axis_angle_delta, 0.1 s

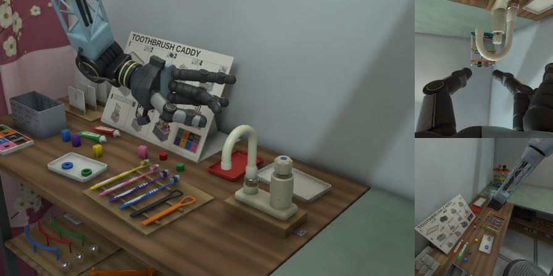R 742 -138 258, 60 -75 -27, 78 63 0, 45, tips 0 -39 176, 30 125 157, 0 29 177, -30 124 157. Camera 347 -1058 683, 36 83 -44, 92 -40 0

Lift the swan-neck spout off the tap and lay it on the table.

position: 3.8 3.5 -1.8; rotation: -0.35 -0.23 -0.91 7.3; gripper: 4.2; thumb: 0.0 0.4 0.0; index: 0.0 0.1 0.0; middle: 0.0 0.3 0.0; ring: 0.0 0.1 0.0
